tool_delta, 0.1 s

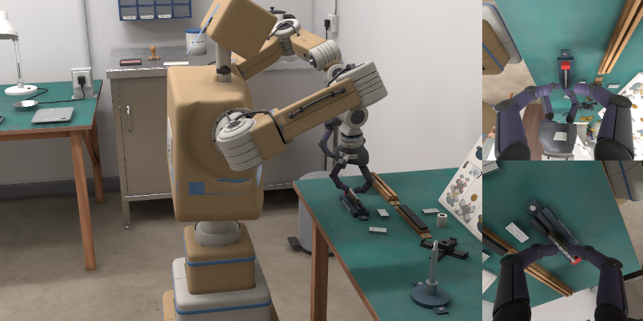R 290 679 1557, 6 99 9, -85 0 52, 13, tips 0 -15 129, 0 15 131. L 278 613 1647, 6 92 -40, 99 1 16, 30, tips 0 24 130, 0 -23 130. Base. Camera 729, -1 35 94, 100 2 0

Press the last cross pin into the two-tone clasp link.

R501500508500500500501t500500501i500501500 L500500500500500500499t500500500i500500500 B500500500
